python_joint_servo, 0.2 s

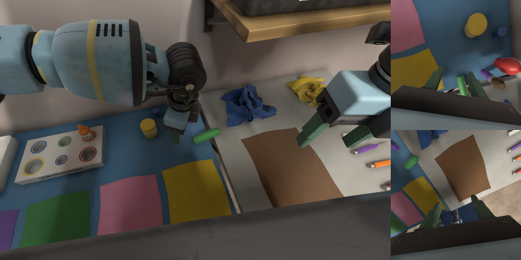R joints 131 64 -73 142 114 -102 89, 313 -250 232, 1 0 -100, -15 -99 0, 70. L joints 128 7 -105 93 -86 82 -27, 472 -2 76, 4 12 -99, 93 -37 0, 56. Torso joints 368. Base. Head -8 56. Camera 198 -10 477, 55 -8 -83, -14 -99 0
right.servo_j([2.290, 1.121, -1.273, 2.471, 1.991, -1.787, 1.555])
right.gripper.move(0.070)
left.servo_j([2.228, 0.130, -1.837, 1.631, -1.505, 1.433, -0.476])
left.gripper.move(0.056)
torso.move(0.368)
base.move(0.000, 0.000, 0.000)
head.move(-0.139, 0.976)

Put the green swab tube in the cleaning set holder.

right.servo_j([2.292, 1.121, -1.271, 2.470, 1.993, -1.787, 1.555])
left.servo_j([2.217, 0.082, -1.853, 1.576, -1.498, 1.456, -0.333])
head.move(-0.140, 0.975)
